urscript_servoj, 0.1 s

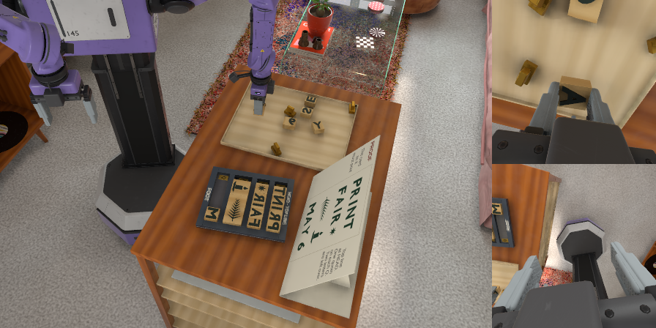R joints 133 10 60 83 107 96 -152, 489 -1 412, 0 0 -100, 0 -100 0, 94. L joints 143 41 -53 132 -68 12 73, 158 487 83, 0 1 -100, 96 -27 -1, 39. Torso joints 794. Base. Camera 1226 341 1156, -61 6 -79, 8 100 1
servoj([2.3289, 0.1673, 1.0480, 1.4439, 1.8641, 1.6705, -2.6489]) # right
rq_move(0) # right
servoj([2.5015, 0.7118, -0.9331, 2.3038, -1.1805, 0.2046, 1.2740]) # left
rq_move(149) # left
set_torso([0.794])
set_base([0.000, 0.000, 0.0000])

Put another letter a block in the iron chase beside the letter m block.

servoj([2.3286, 0.1684, 1.0480, 1.4443, 1.8645, 1.6702, -2.6494]) # right
servoj([2.4229, 0.5983, -0.6427, 2.2887, -0.8050, 0.0843, 1.5610]) # left
rq_move(255) # left
set_base([0.000, 0.000, 0.0003])
